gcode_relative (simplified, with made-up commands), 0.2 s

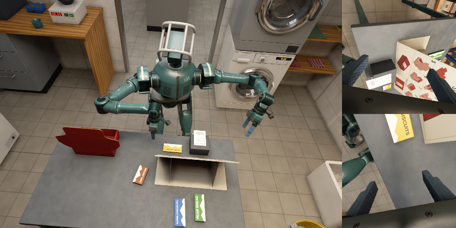R 365 -170 135, -1 0 -100, 96 -29 -1, 84. L 477 354 219, 32 -41 -85, 82 -33 47, 110. Base. Camera 1111 -231 1194, -63 13 -76, 15 99 4

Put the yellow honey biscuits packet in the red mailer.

M100 (base) 12.5 27.9 0.8
